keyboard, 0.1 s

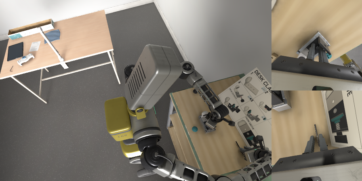R 502 1044 188, -10 91 41, 97 0 24, 17. L 347 1046 339, 0 100 0, -67 0 -74, 14. Base. Camera 1106, -10 86 51, 99 11 0

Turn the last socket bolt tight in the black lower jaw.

L> d1 s1 e9 x14
